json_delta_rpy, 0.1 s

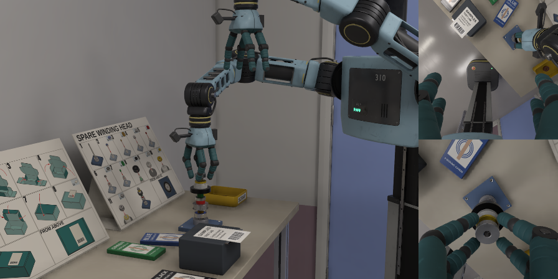R 529 -219 156, 0 0 -100, 12 -99 0, 22, tips 18 -19 131, 19 19 131, -19 19 131, -19 -19 131. L 470 -72 458, 0 0 -100, 0 -100 0, 112, tips 19 66 131, 19 -66 131, -19 -66 131, -19 66 131. Base. Camera 1129 1090 498, -43 -89 -17, -90 43 -1

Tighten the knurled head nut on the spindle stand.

{"right": {"position": {"x": 0.1, "y": -0.5, "z": 0.1}, "rotation": {"roll": 0.0, "pitch": 0.0, "yaw": 12.6}}}
